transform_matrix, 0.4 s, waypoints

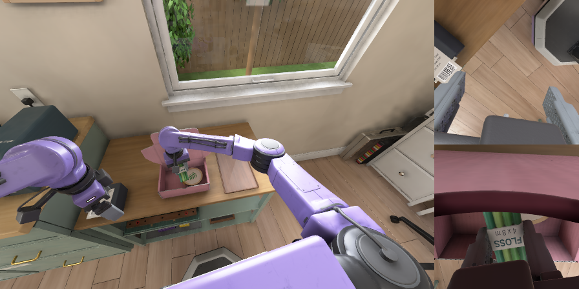R 520 44 114, -1 -1 -100, 15 -99 0, 38. L 360 240 268, 0 0 -100, -86 -50 0, 94. Base. Camera 126 -21 695, 64 -18 -75, -26 -96 0
right matrix: 0.989 0.148 -0.015 0.520 0.148 -0.989 -0.005 0.044 -0.015 0.003 -1.000 0.114; gripper: 0.038
left matrix: 0.502 -0.865 0.001 0.360 -0.865 -0.502 0.002 0.240 -0.002 -0.002 -1.000 0.268; gripper: 0.094
base: 0.000 0.000 0.000

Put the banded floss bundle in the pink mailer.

right matrix: 0.997 -0.075 -0.004 0.534 -0.075 -0.997 0.003 0.096 -0.004 -0.002 -1.000 0.111; gripper: 0.036
left matrix: 0.502 -0.865 0.001 0.360 -0.865 -0.502 0.001 0.240 -0.001 -0.001 -1.000 0.268
